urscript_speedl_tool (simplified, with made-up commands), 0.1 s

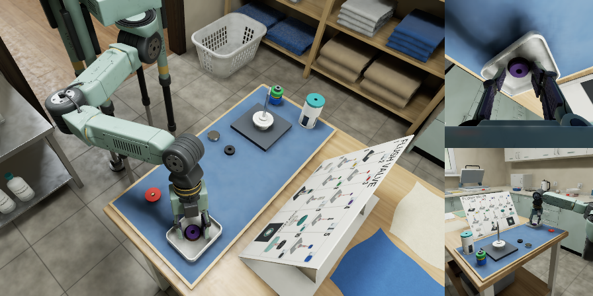R -41 764 309, 6 96 -29, 98 0 21, 51. Base. Camera 804, 4 80 60, 100 -5 0

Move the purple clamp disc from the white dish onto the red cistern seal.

speedl(in_tool([0.000, 0.000, 0.000, -0.01, 0.14, 0.00]), a=5)
rq_move(133)
set_base([0.000, 0.000, 0.00])
